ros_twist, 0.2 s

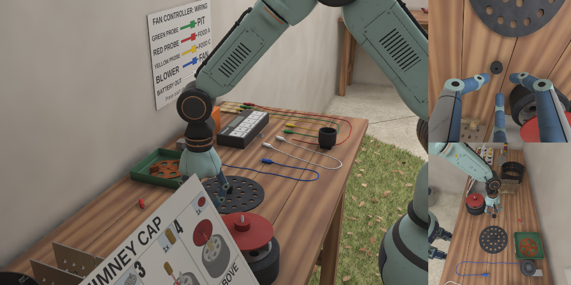R 448 152 75, 0 0 -100, -98 22 0, 40, tips 0 -28 147, 24 14 146, -24 14 146. Base. Camera 12 854 618, 45 -79 -42, -88 -48 -4

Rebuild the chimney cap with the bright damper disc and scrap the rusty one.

twist: {linear: {x: 0.047, y: -0.021, z: -0.023}, angular: {x: 0.00, y: 0.03, z: 0.25}}
gripper: {position: 0.040}
thumb: {thumb_x: 0.000, thumb_y: 0.000, thumb_z: 0.000}
index: {index_x: 0.000, index_y: 0.000, index_z: 0.000}
middle: {middle_x: 0.000, middle_y: 0.000, middle_z: 0.000}
cmd_vel: {linear: {x: 0.000, y: 0.000}, angular: {z: 0.00}}
